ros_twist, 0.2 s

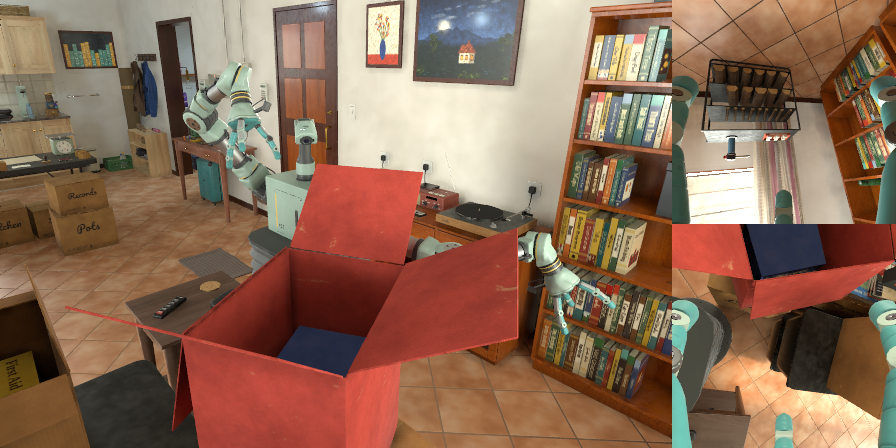R 291 101 1407, 18 47 -86, 97 -22 8, 142, tips 0 -82 147, 71 41 147, -71 41 147. L -349 820 964, -27 55 -79, -74 -64 -20, 142, tips 0 82 147, 71 -41 147, -71 -41 146. Camera 927 1199 1672, -61 -70 -35, -75 66 -1

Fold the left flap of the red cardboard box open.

right_twist: {linear: {x: 0.090, y: -0.097, z: 0.104}, angular: {x: -0.02, y: -0.21, z: -0.08}}
right_gripper: {position: 0.142}
right_thumb: {thumb_x: 0.000, thumb_y: 0.000, thumb_z: 0.000}
right_index: {index_x: 0.000, index_y: 0.000, index_z: 0.000}
right_middle: {middle_x: 0.000, middle_y: 0.000, middle_z: 0.000}
left_twist: {linear: {x: 0.000, y: 0.000, z: 0.000}, angular: {x: 0.00, y: 0.00, z: 0.00}}
left_gripper: {position: 0.142}
left_thumb: {thumb_x: 0.000, thumb_y: 0.000, thumb_z: 0.000}
left_index: {index_x: 0.000, index_y: 0.000, index_z: 0.000}
left_middle: {middle_x: 0.000, middle_y: 0.000, middle_z: 0.000}
